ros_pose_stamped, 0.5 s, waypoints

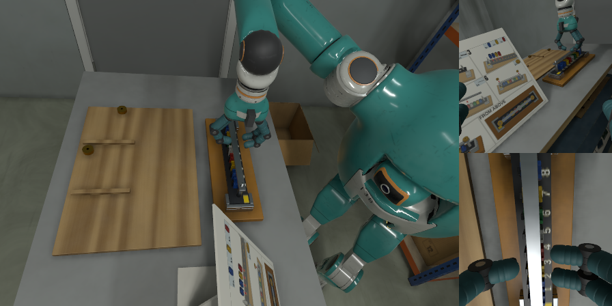R 339 -335 943, 1 0 -100, -79 62 -1, 26, tips 0 -23 130, 12 20 130, -12 21 131. L 419 159 1069, 15 -97 -20, -96 -9 -28, 126, tips 0 75 145, 12 -74 147, -12 -74 147. Base. Camera 709 -100 1439, -52 -35 -78, -69 70 15
right_pose: {position: {x: 0.3394, y: -0.3346, z: 0.9431}, orientation: {x: -0.438, y: 0.899, z: -0.001, w: 0.006}}
right_gripper: {position: 0.0261}
right_thumb: {thumb_x: 0.0000, thumb_y: -0.0226, thumb_z: 0.1298}
right_index: {index_x: 0.0115, index_y: 0.0204, index_z: 0.1302}
right_middle: {middle_x: -0.0115, middle_y: 0.0208, middle_z: 0.1308}
left_pose: {position: {x: 0.4194, y: 0.1590, z: 1.0690}, orientation: {x: 0.509, y: -0.584, z: 0.533, w: 0.340}}
left_gripper: {position: 0.1261}
left_thumb: {thumb_x: 0.0000, thumb_y: 0.0751, thumb_z: 0.1454}
left_index: {index_x: 0.0115, index_y: -0.0741, index_z: 0.1465}
left_middle: {middle_x: -0.0115, middle_y: -0.0741, middle_z: 0.1465}
base: {forward: 0.0000, left: 0.0000, turn_left: 0.000}

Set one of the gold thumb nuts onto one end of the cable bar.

right_pose: {position: {x: 0.3394, y: -0.3348, z: 0.9612}, orientation: {x: -0.438, y: 0.899, z: -0.001, w: 0.005}}
right_gripper: {position: 0.0280}
right_thumb: {thumb_x: 0.0000, thumb_y: -0.0255, thumb_z: 0.1328}
right_index: {index_x: 0.0115, index_y: 0.0245, index_z: 0.1342}
right_middle: {middle_x: -0.0115, middle_y: 0.0239, middle_z: 0.1337}
